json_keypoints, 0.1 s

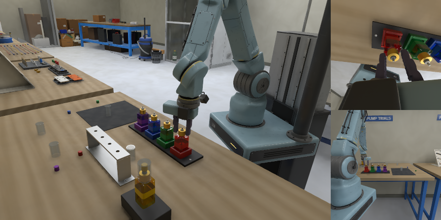R 409 204 96, 0 -1 -100, 75 -66 1, 31. Base. Camera 637 818 448, -23 -89 -40, -97 24 2
{"arm": {"points": [408.9, 205.3, 216.3, 389.8, 221.1, 96.1, 428.3, 187.1, 96.5]}, "base": [0.0, 0.0, 0.000]}

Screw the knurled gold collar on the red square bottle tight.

{"arm": {"points": [405.9, 198.4, 216.3, 381.0, 202.6, 96.2, 431.2, 191.8, 96.4]}, "base": [0.0, 0.2, 0.000]}
